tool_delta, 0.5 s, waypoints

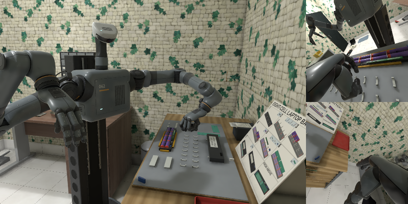R -239 224 558, 0 100 -1, 78 0 -62, 96, tips 17 -13 122, 29 106 123, 6 107 125, -18 107 121. L 192 388 1018, -9 100 0, 92 9 38, 6, tips 17 -30 107, 25 -62 109, 6 -44 75, -13 -40 67. Base. Camera 461, 0 22 98, 100 -2 0

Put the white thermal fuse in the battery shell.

R500500500t500500500i500500500m500500500r500500500 L348555492495494430501t500500500i500500500m500499499r500499499 B500500500
